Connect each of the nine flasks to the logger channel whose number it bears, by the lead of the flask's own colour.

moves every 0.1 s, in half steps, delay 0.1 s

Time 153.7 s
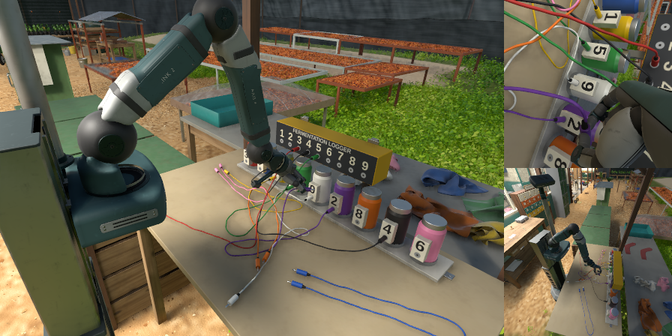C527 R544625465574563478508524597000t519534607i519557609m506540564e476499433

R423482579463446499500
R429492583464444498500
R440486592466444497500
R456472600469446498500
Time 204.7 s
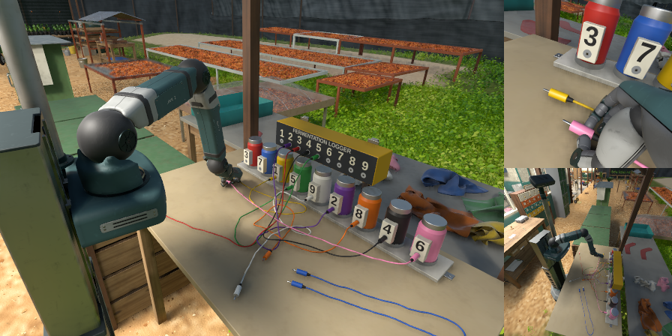C527 R478671542474589537581499559003t518532607i519557609m506544574e459543477

Rt502518489i504483487
Rt502513493i503487492m500500497
Rt501508496i502490495m500500497
Rt501507496i502491495m500500497
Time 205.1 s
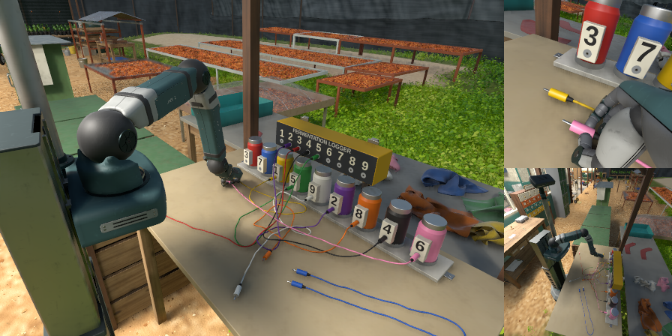C527 R478671542474589537581499559001t518534605i519556607m506544571e459543477

Rm500500497
Rm500500497
hold
Rm500500497
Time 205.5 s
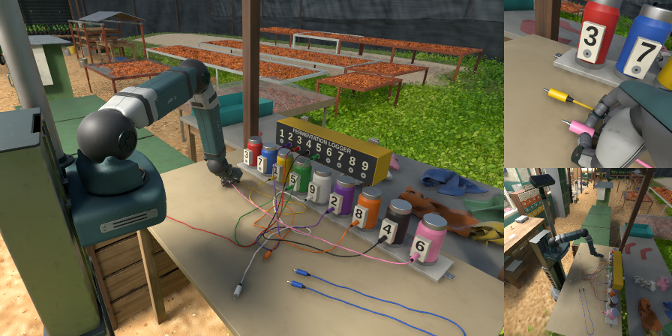C527 R478671542474589537581499559001t518534606i519557608m506544567e459543477

hold
Rm500500497
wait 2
Rt500506496m499496500
Rm499496501
hold
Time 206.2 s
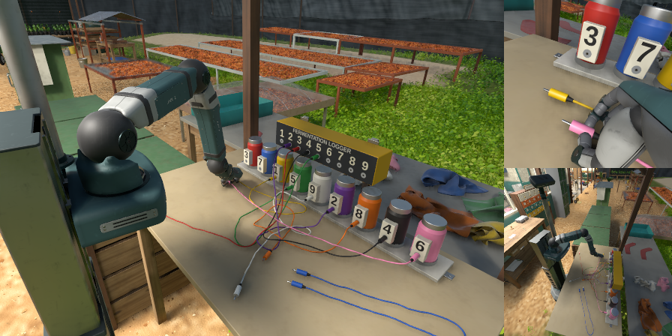C527 R478671542474589537581499559000t518534606i519557608m506540564e459543477

hold
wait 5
R500484500
R502466496498500501500
R507452483496506505500
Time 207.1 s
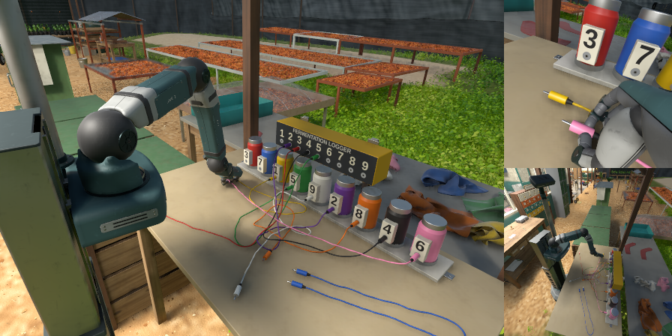C527 R478668542474589537581500559000t518534606i519557608m505540564e459539476

R517442466491512511500
R529434445486522518500
R537430427482530523500
R540428415480536527500
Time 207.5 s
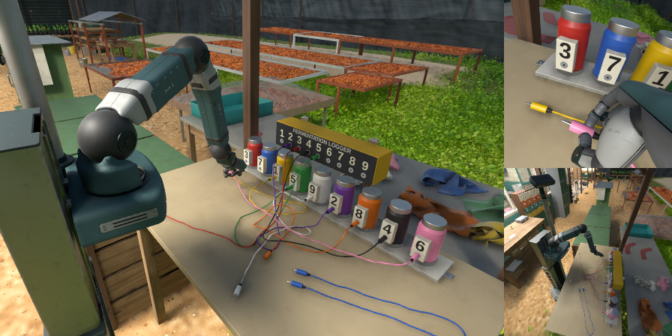C527 R482656533469589534587512548000t518534606i519557608m505540564e460527471

R541424409476540529500
R543422408476540529500
R546420409476542529500
R548420409478546528500
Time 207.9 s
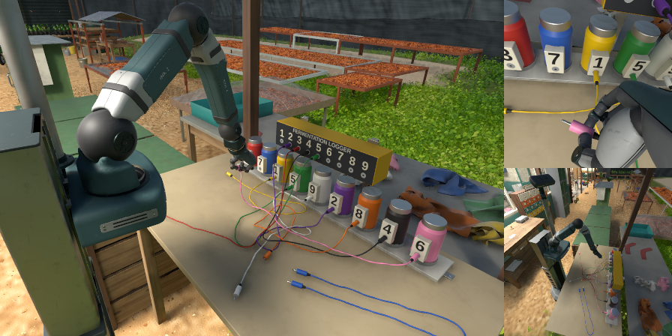C527 R490639514460586531592536518000t518534606i519557608m505540564e463508457

R552422411480548527500
R565430415485552523500
R581438421493556517500
R596452432500558510500
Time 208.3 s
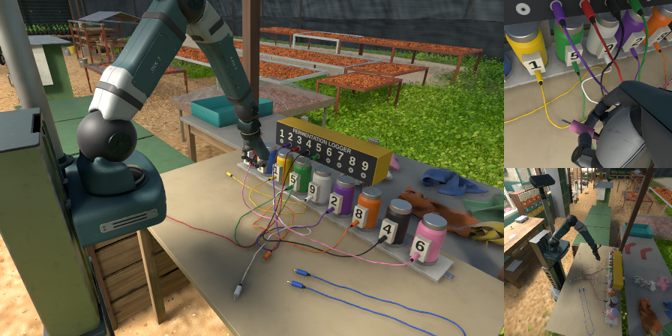C527 R505621494459582539581553474000t518534606i519557608m505540564e464494438

R609466442507558503500
R616472449512556499500
R616474452510554497500
R611478456510550497500
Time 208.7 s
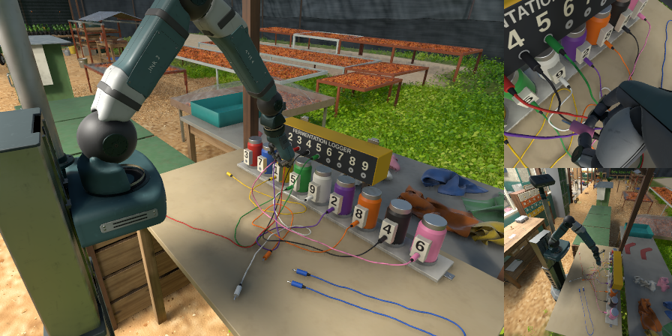C527 R526615485476579557565556450000t518534606i519557608m505540564e469493432

R605482462512544496500
R596492473509536496500
R583502485508528497500
R564518501504516499500
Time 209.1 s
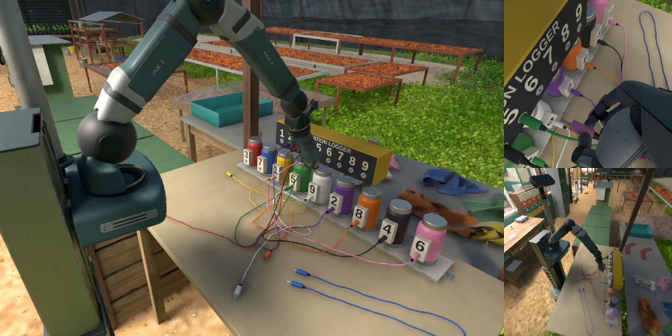C527 R551612479498574567547560436000t518534606i519557608m505540564e478498429

R546526514502506499500
R532526517
R519520513
R509510506
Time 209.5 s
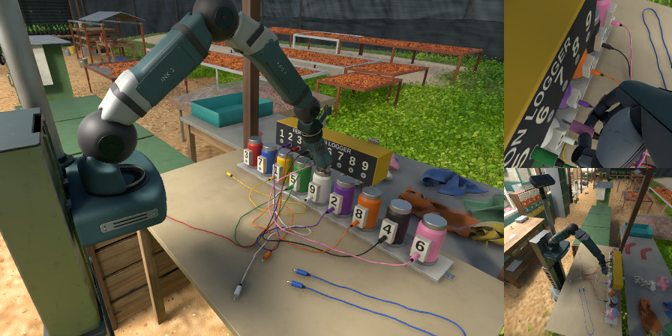C527 R558617482499573568546561435000t518534606i519557608m505540564e484504431

hold
hold
R502498503498498501500
R507496507496496505500
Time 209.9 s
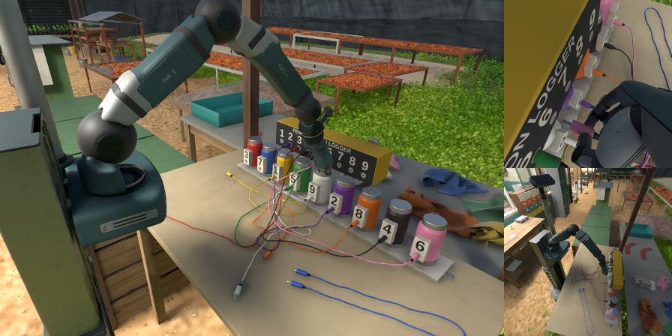C527 R559617482499573568546561435000t518534606i519557608m505540564e484505432

R509498509
R509500509
R507498507
R506498505
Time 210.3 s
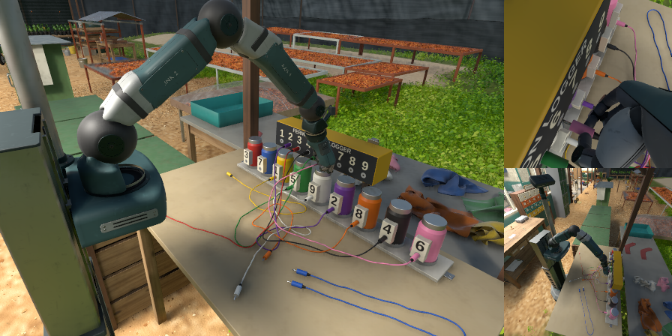C527 R561617484497574567546560435000t518534606i519557608m505540564e485507432

R506500505
R506500505
hold
hold
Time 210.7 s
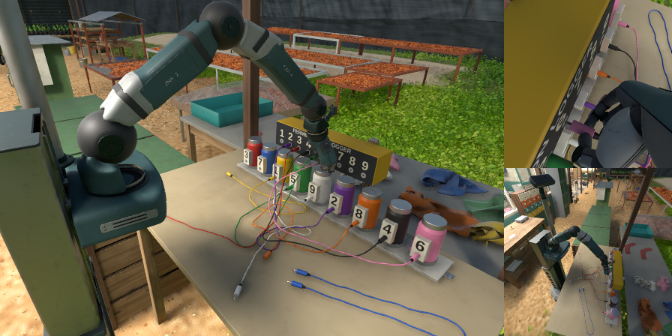C527 R562617485497574567546561435000t518534605i519557608m505540564e486508433

R506500505
R511498509
R513498511
R514498512500500500500
R515498514
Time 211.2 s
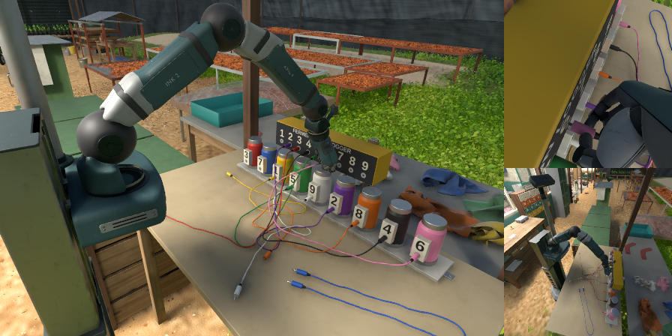C527 R563617486497574567545561435000t517535605i519557608m505540564e486509434

R515498514500500500500
R514496512
R511496512500500500500
R511496512
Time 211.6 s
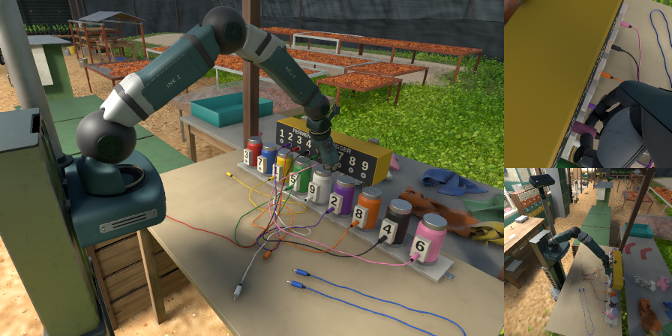C527 R564617487497574567544561434000t516535605i519558608m505540564e487510434

R510496510500500500500
hold
hold
R507498507t501502498i501494497
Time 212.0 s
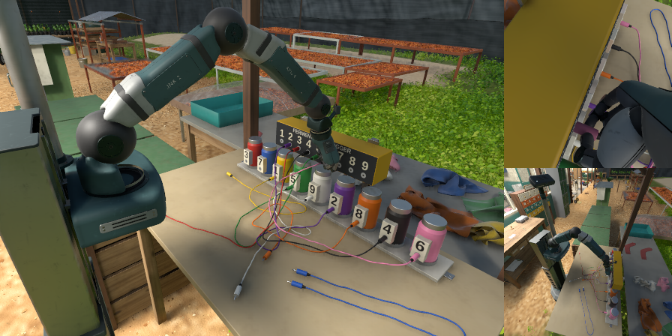C527 R564617487497574567544561434000t516535605i519558608m505540564e487511434

R506498505t500500501i500499500
R502498503t500498500i500502500
R501500502t500495502i500504500
R499496496t499488500i499510499m500501503
R499488488t500488502i498515499m501501505
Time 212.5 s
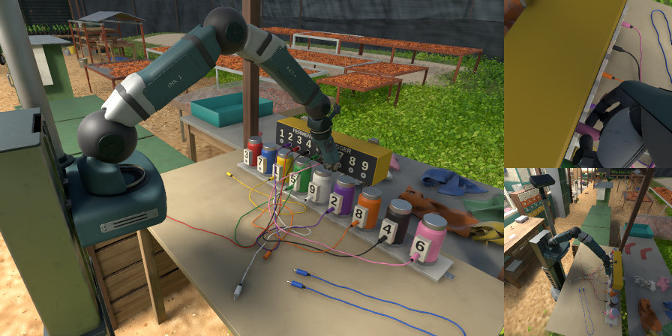C527 R565617488497574567544561434004t516532606i519562608m505540564e487510434

R500482483500502500500i498510499m501501506
R501478477t501496500i499504500m500501505
R497480468498496497500m500502505
R492488461497488492500
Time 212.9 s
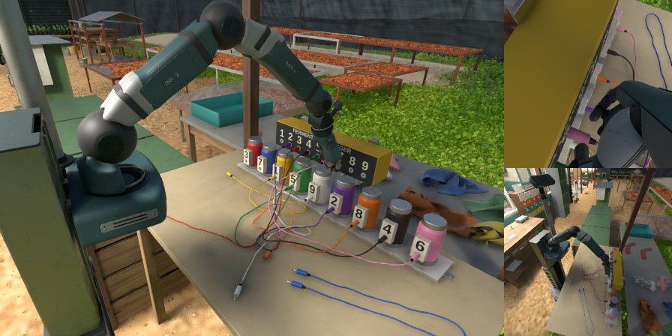C527 R565613483498575567544560434022t516521606i517574607m506541571e486508432

R490498458495478489500m500502502
R485510459494470487500m500501501
R483518458491466484500
R482522457490462483500
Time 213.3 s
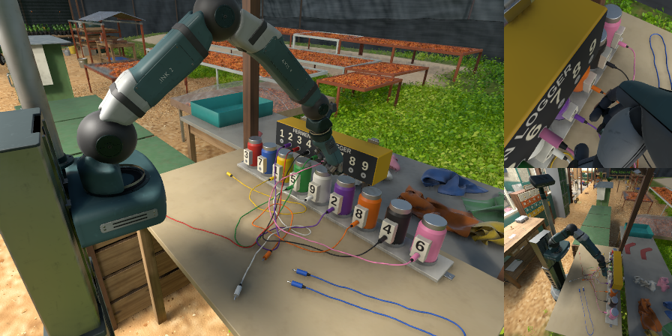C527 R561614473492578562564552443023t516521606i517573608m506543574e484502427

R479526453488458479500
R478530452485456479500
R476532449481452477500
R473534445479450473500
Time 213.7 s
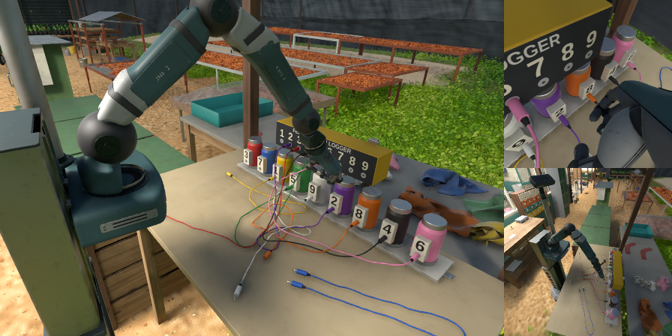C527 R556621462486587548587534464023t516521606i517573608m506543574e483500423

R472534444476450473500
R474536442473450472500
R473536445470450472500
R472536444470452472500
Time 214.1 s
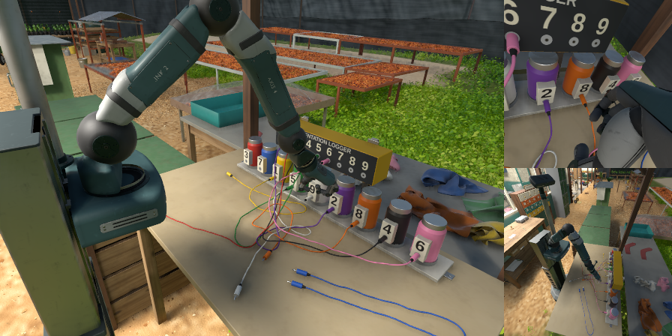C527 R550629449492596525599509496023t516521606i517573607m506543574e484500419

R472534444468454472500
R472534444466454473500
R473534445463456472500
R473536445462458473500
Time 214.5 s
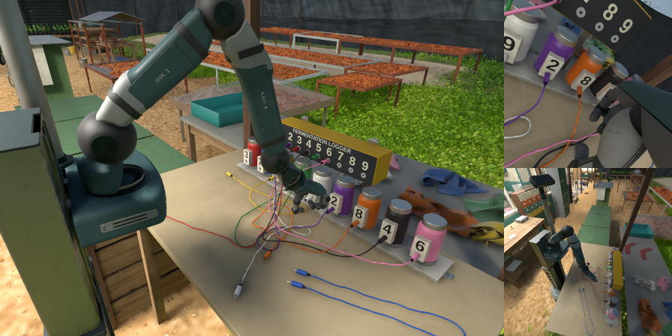C527 R545636436509600499595491530023t516521606i517573608m506543574e488503417

R473534445459460473500
R472536446459460473500
R472536446456464472500
R475534447454466474500
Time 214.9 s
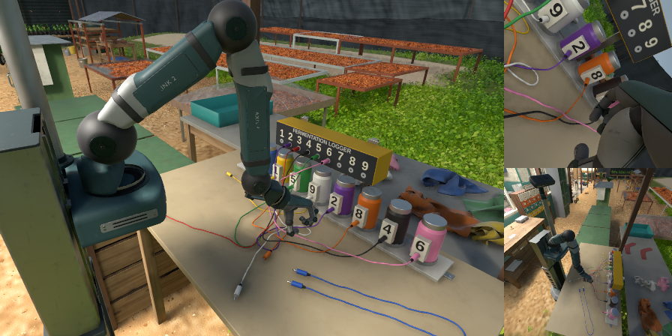C527 R540643425530593478581487557023t516521606i517573608m506543574e493508415

R477534450457470477500
R478536455461476479500
R485540462468482483500
R494544470477488489500
